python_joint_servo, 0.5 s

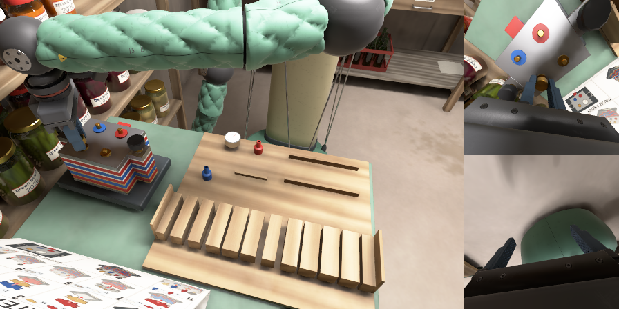R joints 23 -4 126 27 105 47 9, 267 -297 198, -36 34 -87, -87 -46 18, 110. L joints 75 -7 -85 61 73 -89 15, 814 -308 990, 0 0 -100, 79 61 0, 23. Torso joints 817. Base. Camera 1115 158 1441, -62 -25 -74, -37 93 -1
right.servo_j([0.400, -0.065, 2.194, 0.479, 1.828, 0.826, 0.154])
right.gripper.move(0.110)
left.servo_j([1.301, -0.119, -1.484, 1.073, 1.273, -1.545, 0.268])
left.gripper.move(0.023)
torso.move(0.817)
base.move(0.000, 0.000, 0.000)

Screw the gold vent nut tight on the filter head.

right.servo_j([0.400, -0.064, 2.194, 0.477, 1.829, 0.826, 0.154])
left.servo_j([1.341, -0.121, -1.550, 1.067, 1.341, -1.504, -0.854])
left.gripper.move(0.013)
